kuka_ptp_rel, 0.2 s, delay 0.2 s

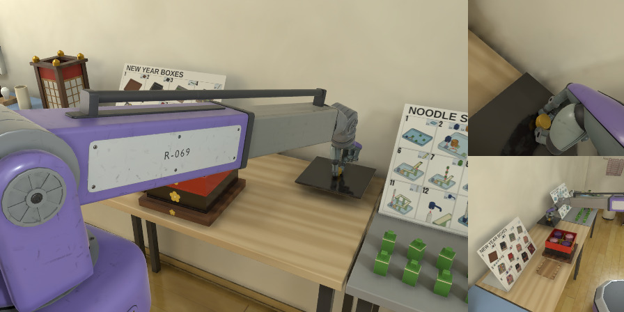R joints 14 77 297 12 -42 -20, 896 -170 55, -1 0 -100, 100 -1 -1, 18, tips 15 31 122, 24 64 123, 6 63 122, -8 28 67, -16 30 58. Torso joints 691. Base. Camera -148 -381 619, 79 42 -45, 47 -88 0

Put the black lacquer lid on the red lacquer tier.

PTP_REL {A1 -1.30, A2 2.06, A3 -23.8, A4 -1.20, A5 -1.44, A6 1.55}
GRIP(2.9)
